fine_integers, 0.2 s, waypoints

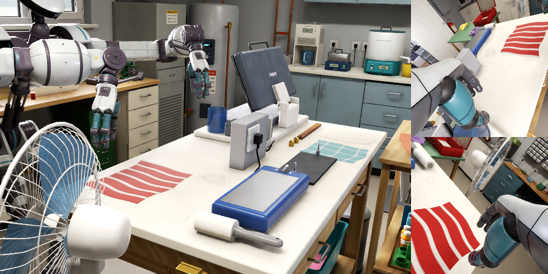R 732 -184 1017, 0 -1 -100, 49 -87 0, 60, tips 21 17 154, 30 98 155, 6 98 155. L 684 346 1089, 0 0 -100, -86 51 0, 49, tips 22 -24 153, 29 -93 155, 6 -93 154. Base. Camera 1736 -1076 1417, -55 78 -28, 81 58 4
73214,-18387,101743,30330,7969,-41,6029,2132,1746,15354,2997,9841,15463,582,9788,15493,68396,34589,108865,-15564,27230,22,4893,2157,-2372,15323,2944,-9321,15451,567,-9288,15442,0,0,0

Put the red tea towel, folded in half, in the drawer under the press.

73437,-16801,100575,30600,6868,132,6039,2138,1747,15355,2993,9866,15446,585,9793,15488,71831,29513,108340,-13678,28213,-45,6036,2160,-1755,15309,2941,-9789,15447,569,-9855,15440,-9,9,6
